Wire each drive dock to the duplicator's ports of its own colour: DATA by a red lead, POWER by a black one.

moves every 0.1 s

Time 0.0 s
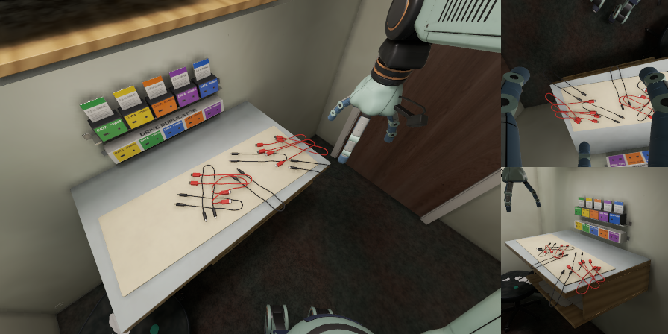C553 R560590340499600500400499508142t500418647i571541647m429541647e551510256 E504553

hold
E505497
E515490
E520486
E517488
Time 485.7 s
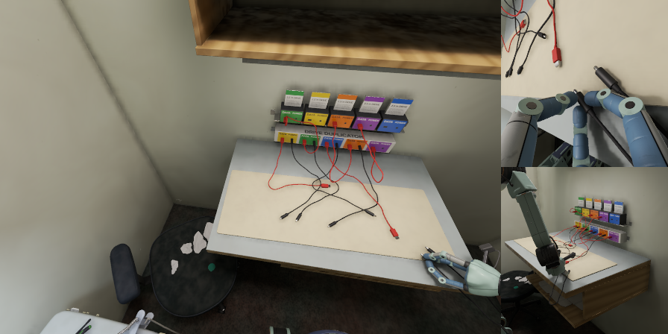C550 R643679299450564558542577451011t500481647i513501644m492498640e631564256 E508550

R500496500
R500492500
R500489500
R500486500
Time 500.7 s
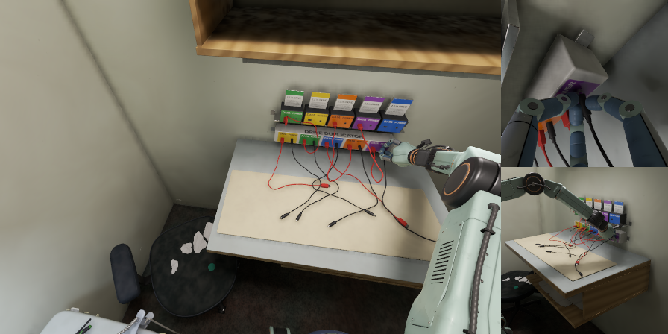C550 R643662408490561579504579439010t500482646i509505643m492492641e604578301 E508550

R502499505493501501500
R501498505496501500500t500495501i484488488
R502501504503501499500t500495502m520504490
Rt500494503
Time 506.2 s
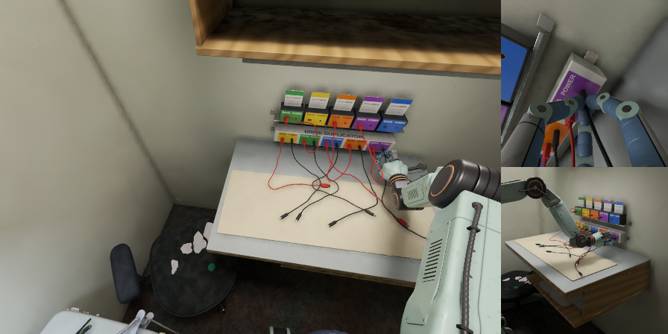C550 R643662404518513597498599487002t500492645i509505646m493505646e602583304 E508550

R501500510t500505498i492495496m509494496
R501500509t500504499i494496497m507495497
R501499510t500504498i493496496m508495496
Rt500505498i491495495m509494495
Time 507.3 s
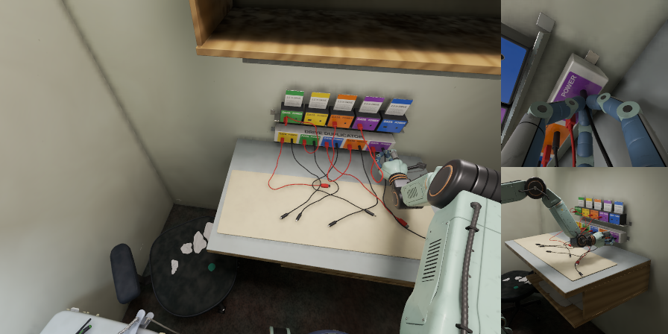C550 R643662405518514597497599487002t500493645i509506646m493506646e601583304 E508550

R500500501t500504498i492494495m509494495
R500500500t500506497i490494494m510493494
R500500499i489494494
Rt500507496i489493493m511493493
Rt500507497i489494494
Rt500506497i490494494m510493494
hold
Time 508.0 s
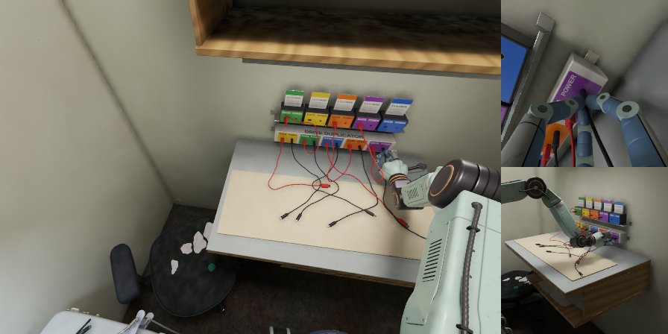C550 R643662404518513597498599487002t500492645i509505646m493505646e601583303 E508550

Ri491495495m510494494
Rt500505497m509494495
R500499499i492495495
Rt500505498i492496496
Rm508495495
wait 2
Rt500503498i494496496m506496496
Rt500496499i500500498m499500498
Rt500489501i507504500m492504500
Rt500488501i509505500m490506500
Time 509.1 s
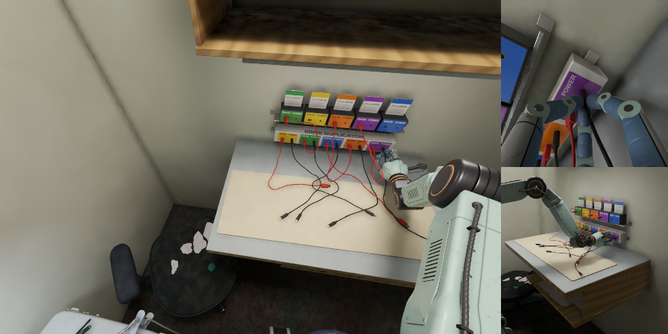C550 R643662404518513597498599487008t500488646i511506646m490506646e601583303 E508550

R500500500t500491501m491505501
hold
hold
hold
hold
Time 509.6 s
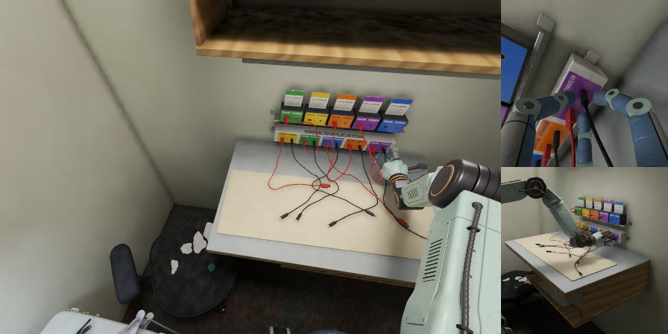C550 R643662404518513597498599487027t500479647i518511646m482511647e601583303 E508550

R500500499
hold
R500500498
R499500496
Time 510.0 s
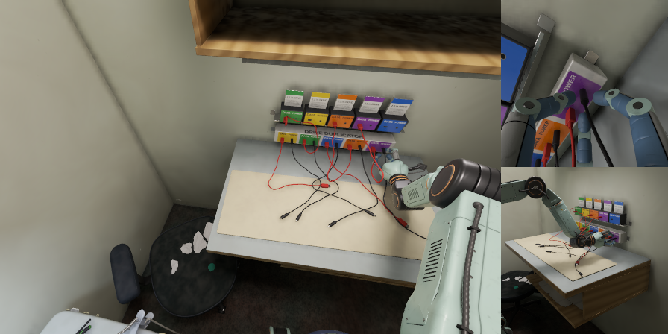C550 R643662403518513597498599487027t500479647i518511646m481511647e601582303 E508550

R498500491
R497500484
R496500476
R494497468496500500500
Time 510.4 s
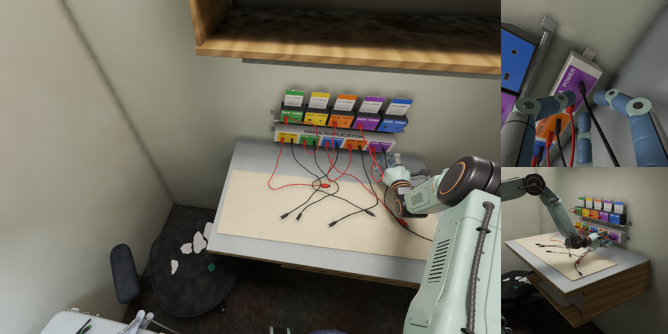C550 R641662394518514597498599486027t500479647i518511646m481511647e602579302 E508550

R493491462489500502500
R493483458484500503500
R493479459481500504500
R495483469485500503500
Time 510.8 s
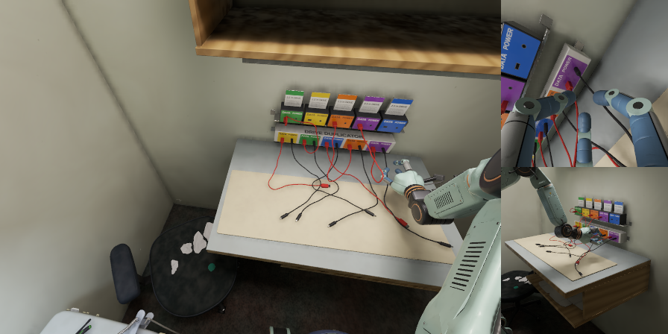C550 R638656377518536592493593464027t500479647i518511646m481511647e601558294 E508550

R497492485492500501500
hold
hold
hold
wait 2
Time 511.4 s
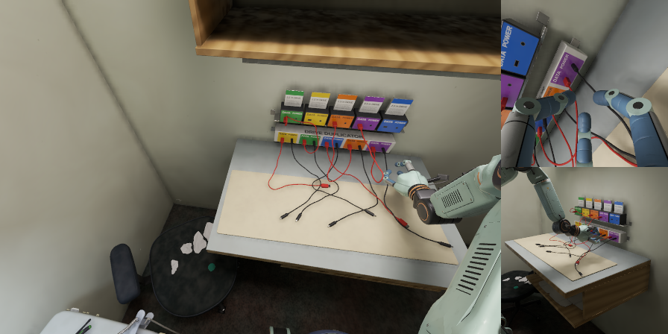C550 R638655375517540590493592460027t500479647i518511646m481511647e599553291 E508550

R500500501
hold
R500500501
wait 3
B500499500
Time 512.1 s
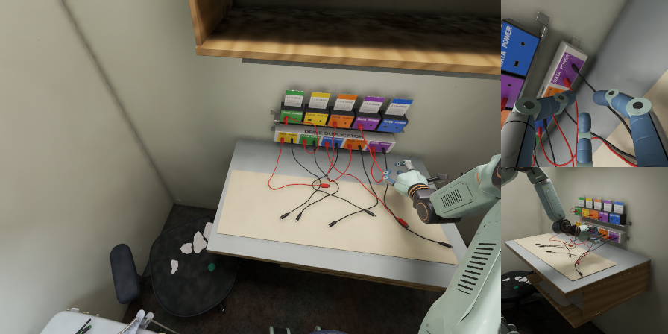C550 R638655375517540590493592460027t500479647i518511646m481511647e599553291 E508550

B500496500
B500492500
B500489500
B500486500
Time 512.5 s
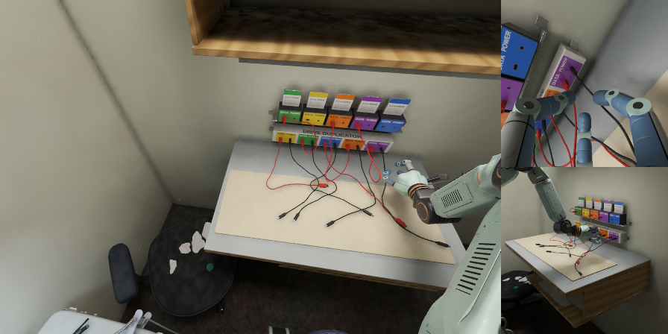C550 R638655375517540590493592460027t500479647i518511646m481511647e599553291 E508550

B500483500
B500480500
R501500500 B500477500
B500475500
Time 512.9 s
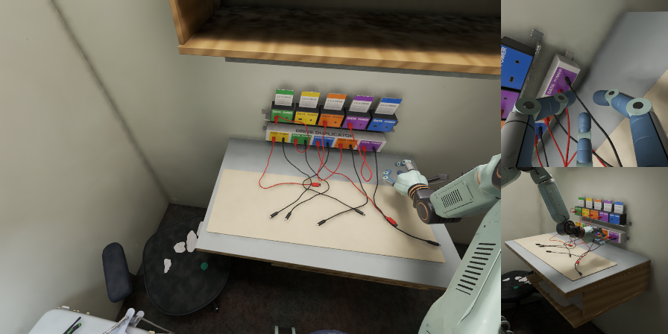C550 R638655375517540590493592460027t500479647i518511646m481511647e599553291 E508550

B500473500
B500471500
B501469500
B501467500
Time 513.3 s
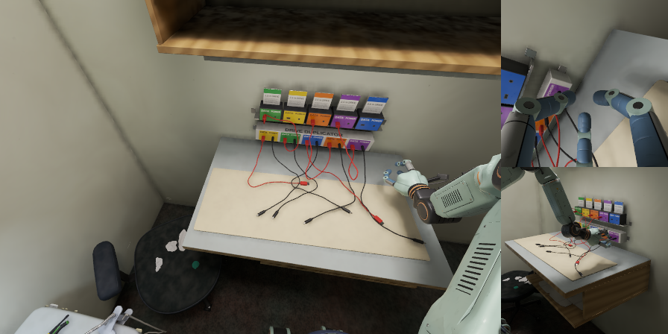C550 R638655376517540590493592460027t500479647i518511646m481511647e599553291 E508550

B500465500
B500463500
B500462500
B500462500
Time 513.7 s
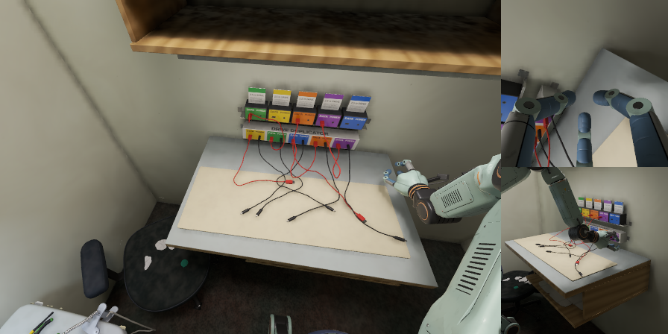C550 R638655376517540590493592460027t500479647i518511646m481511647e601553291 E508550

B500461500
B500461500
B501461500
B501460500
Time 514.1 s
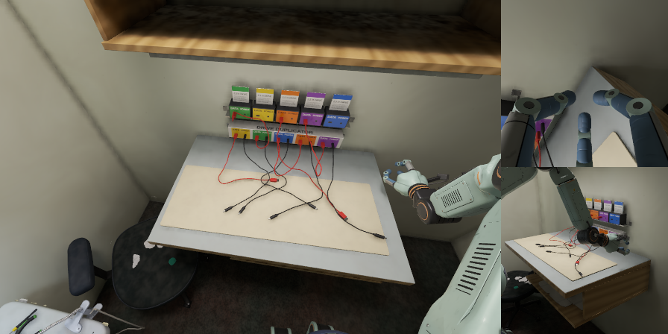C550 R638655376517540590493592460027t500479647i518511646m481511647e599553291 E508550

B500460500
B500461500
B500463500
B500464500
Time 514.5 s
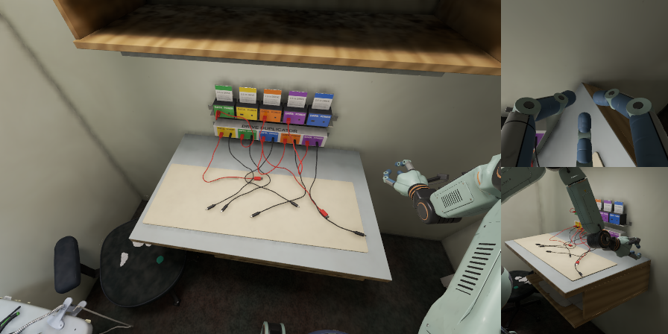C550 R637655376517540590493592460027t500479647i518511646m481511647e599553291 E508550

B500465500
B500466500
B500468500
B501470500
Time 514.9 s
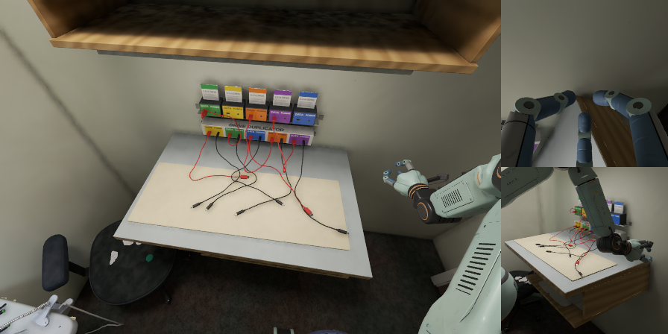C550 R638655375517540590493592460027t500479647i518511646m481511647e599553291 E508550

B501473500
B500475500
B500477500
B500479500
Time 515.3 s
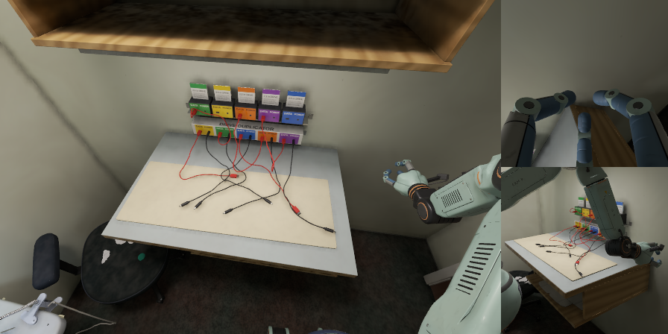C550 R638655376517540590493592460027t500479647i518511646m481511647e599553291 E508550

B500482500
B500486500
B500489500
B500492500
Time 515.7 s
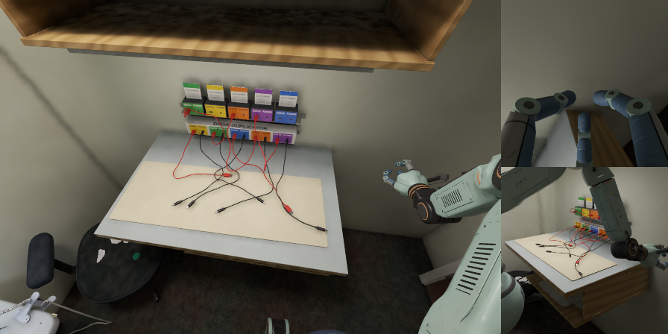C550 R638655376517540590493592460027t500479647i518511646m481511647e599553291 E508550

B500495500
hold
hold
hold
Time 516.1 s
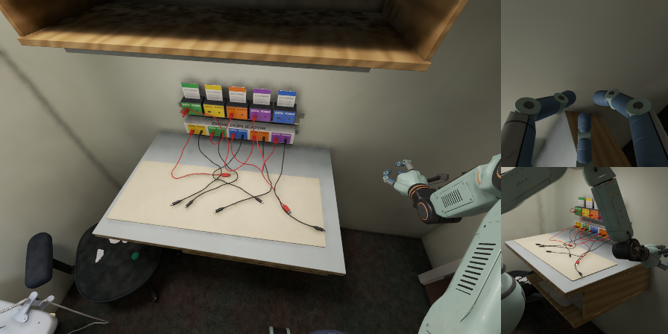C550 R638655375517540590493592460027t500479647i518511646m481511647e599553291 E508550

hold
hold
R492500496496503506500t500502499i498499499m503498499
R482500492492506512500t500509496i490494495m511493494
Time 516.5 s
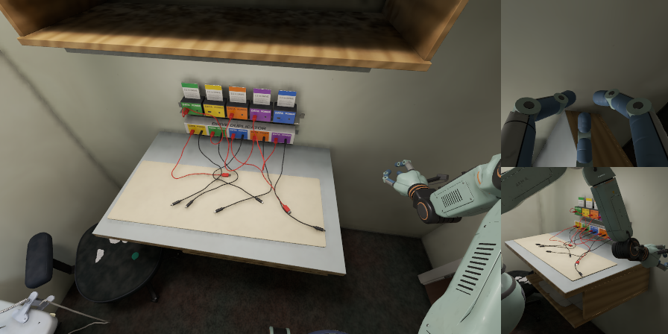C550 R636655375517543589489590459026t500479646i518510646m482511647e598551291 E508550

R478499491490507514500t500503499i496498499m505497498
R478499491490508514500t500508497i489494495m511494495
R478500490490509513500t500495502i505503503m495503503
R477500490489509513500t500502499i497498499m503498499
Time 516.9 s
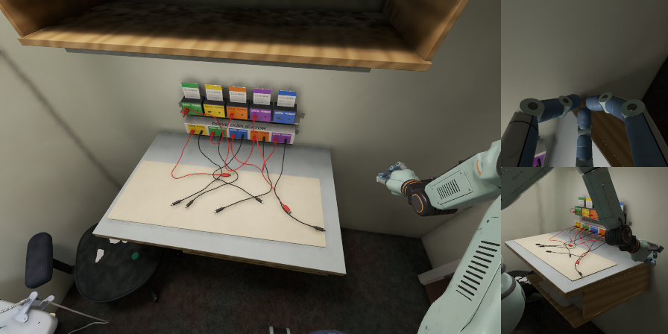C550 R627655370517558580466579450009t500486644i510506643m491505643e590543289 E508550

R477500491489509513500t500495503i507504504m493504504
R477500490490510512500
R476500489490511511500t500497502
R476500490489512510500i502501501
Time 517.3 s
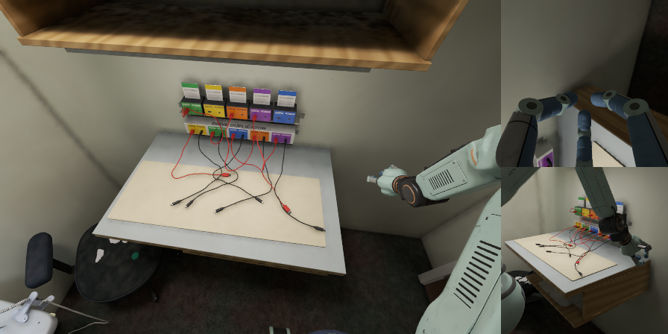C550 R616656366516572567444563446021t500481647i516509647m485509646e582536287 E508550

R475500490489512509500
R474501489490513509500
R474501489490514508500
R474500490489514507500
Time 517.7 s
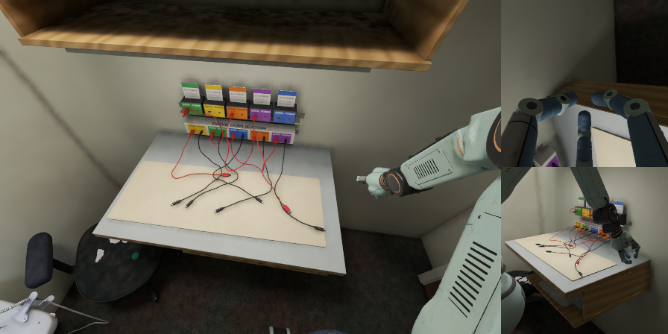C550 R606656361518584552426546451022t500481647i517510647m484509647e573531286 E508550

R472501489489514506500
R471501489490515505500
R470502488490516503500
R471502488490516501500
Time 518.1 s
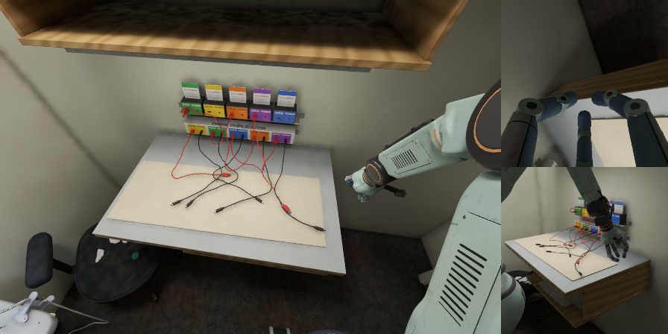C550 R593657355521592534413534463022t500481647i517510647m484509647e565529286 E508550

R471501488490516500500
R470501488491516499500
R470502488491516497500
R470502487491517496500
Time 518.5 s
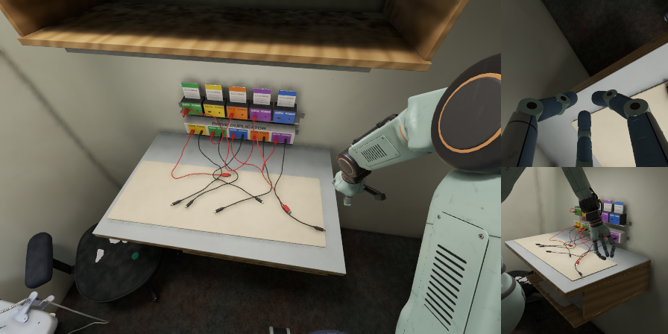C550 R581657349529595515407532480022t500481647i517510647m484509647e557529288 E508550

R470502488492517494500
R469502488493516492500
R470503488494515491500
R471503488495514490500
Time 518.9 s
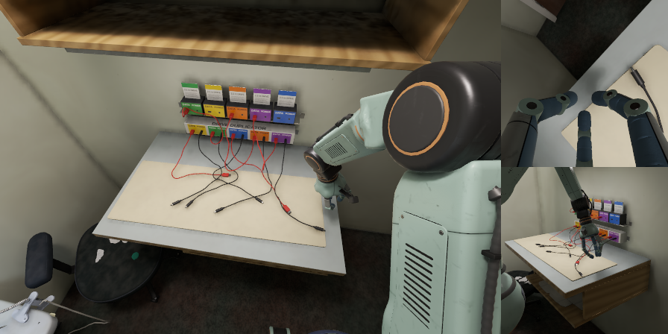C550 R568658343541591497409541499022t500481647i517510647m484509647e547532292 E508550

R472505489496513488500
R473508489496513487500
R474512490497512486500
R477514491498511485500
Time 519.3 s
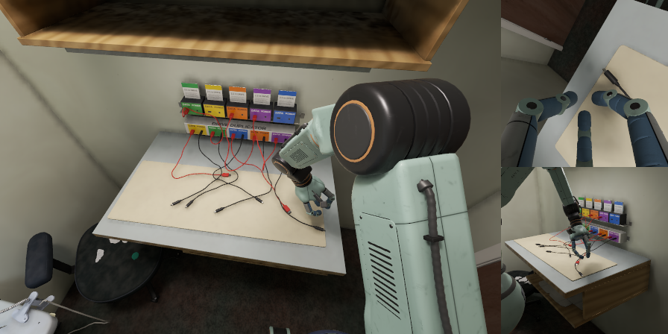C550 R557661338556581483420558513022t500481647i517510647m484509647e536541299 E508550

R480516492499511485500
R482518492499510485500
R484520493500508487500
R486519494501505491500
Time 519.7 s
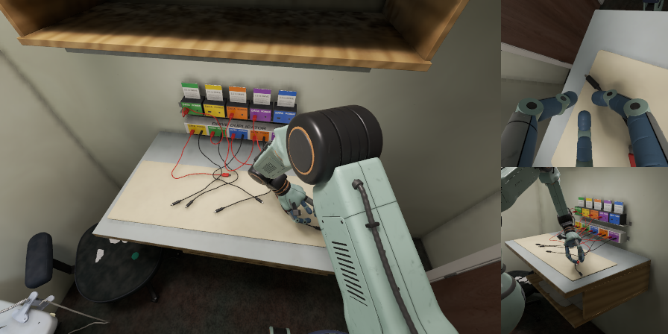C550 R549668335569567473437574523022t500481647i517510647m484509647e525555306 E508550

R492512496
R498504498500501499500
R500500500
hold
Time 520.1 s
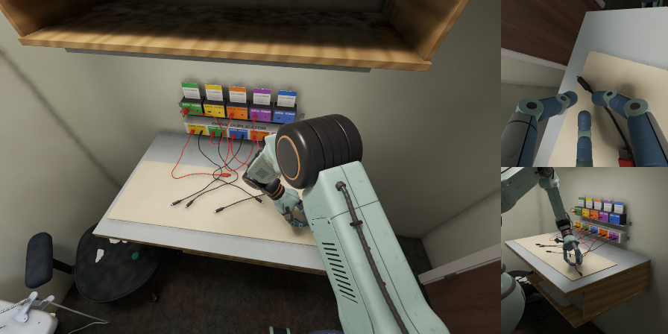C550 R547671334571564471441577525022t500481647i517510647m484509647e522559308 E508550

hold
hold
R510502495
R519505491500501500500
R522507491
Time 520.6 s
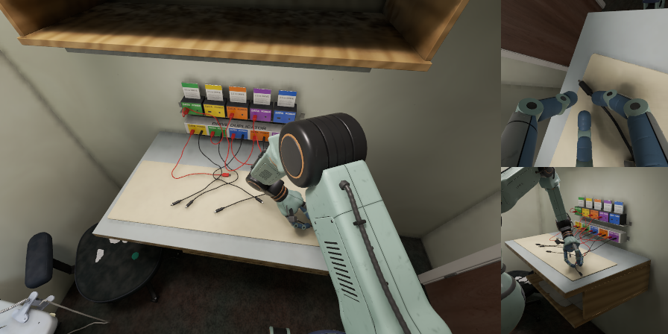C550 R551672332571564471441576525022t500481647i517510647m484509647e524558308 E508550

R520508492500501500500
R514509493500501500500
R509509496
R504509498
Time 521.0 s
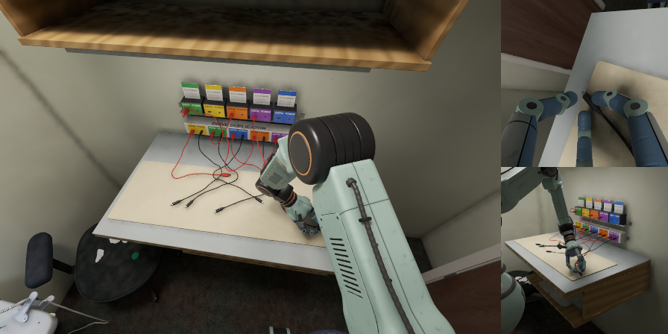C550 R557676329570564470441577525022t500481647i517510647m484509647e528559309 E508550

R501508499
R500507500
R500506501
R500504500
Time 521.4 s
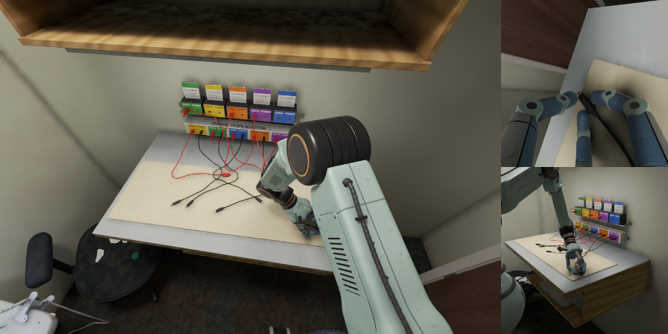C550 R557678329570564470441577525020t500481647i517507646m484507646e528561310 E508550

hold
Ri500504501m499504501
Ri500505501m499505501
Ri500506501m499506501
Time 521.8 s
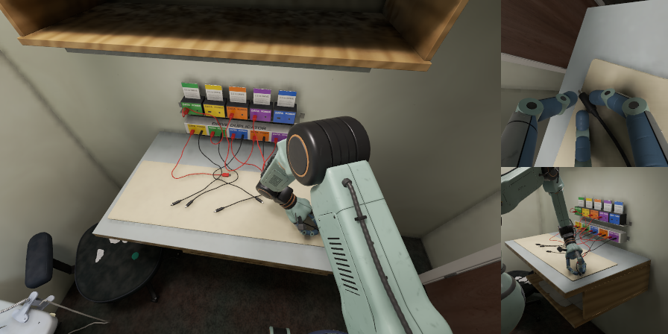C550 R557679329570564470441577526020t500481647i516506646m484506646e527561310 E508550

Ri500507501m499507501
hold
Ri501508502m500507502
Ri488495498m513495498
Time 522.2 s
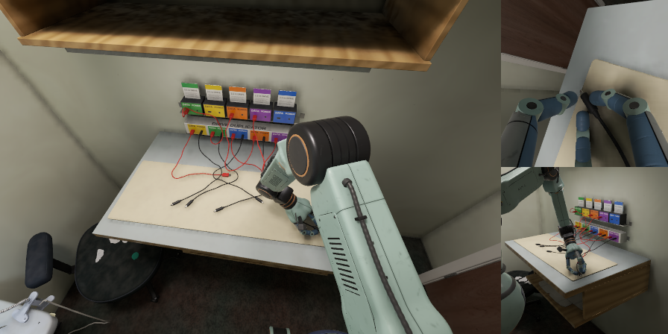C550 R557678329570564470441577526020t500481647i516507646m483507646e527561310 E508550

Ri481491491m519492491
Rm516493491
Ri487497493m512497494
Ri488501495m511501496
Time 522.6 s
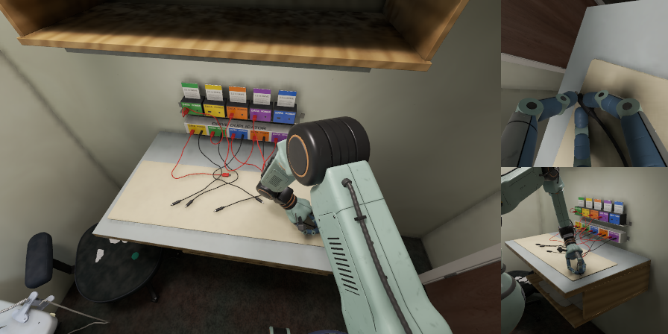C550 R557679329570564470441577526011t500481647i511501644m489502644e527562310 E508550

hold
Ri489501495m512500495
hold
hold
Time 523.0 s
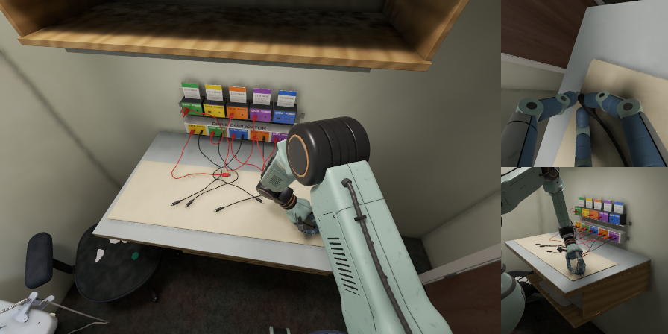C550 R557679329570564470441577525012t500481647i511502644m489504645e528562310 E508550

hold
R500498500
R500496500
R500492500
R500489500
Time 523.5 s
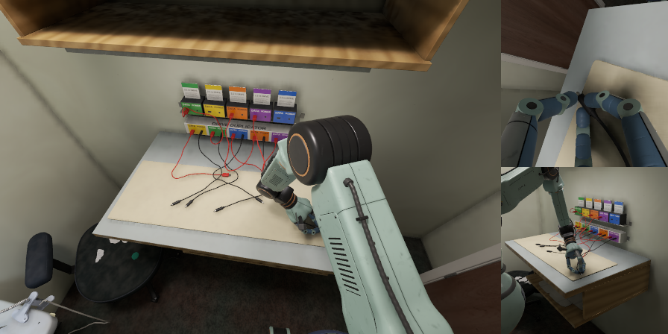C550 R557677329570564470441577525012t500481647i511502644m489504645e528560310 E508550

R500486500
R500483500
R500482500
R500484500
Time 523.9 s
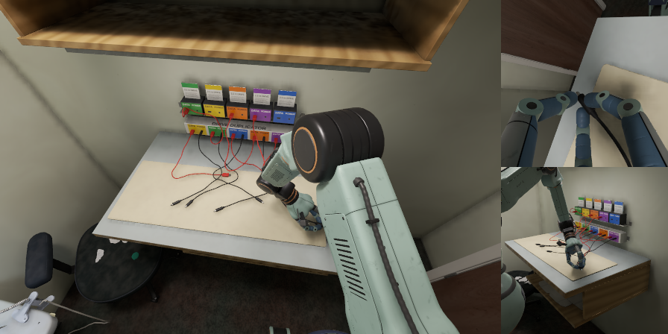C550 R557670329570565470441576526012t500481647i511502644m489504645e529555307 E508550

R500490500
hold
hold
hold
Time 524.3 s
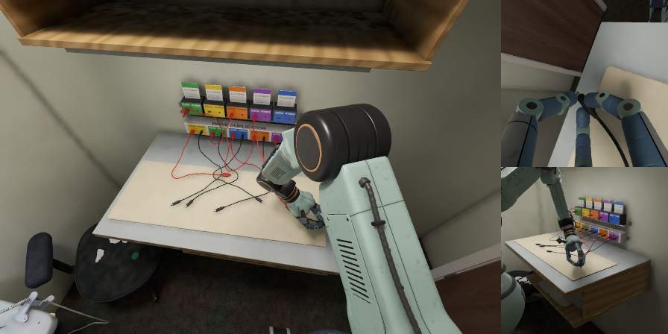C550 R557668329570564470441576525012t500481647i511502644m489504645e529553306 E508550

Ri480493486m519492487
Ri479493486m520491486
Ri480495487m520493487
Ri481499490m520496489
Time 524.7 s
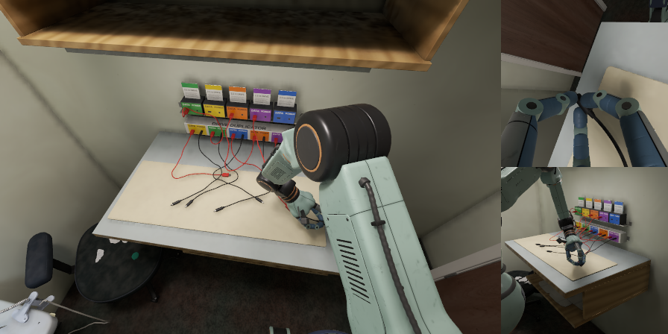C550 R557668329570564470441577525011t500481647i510498642m489500644e529553306 E508550

Rm520497489
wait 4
R494485503500494500500
R489470506500488500500
R484462507499484501500
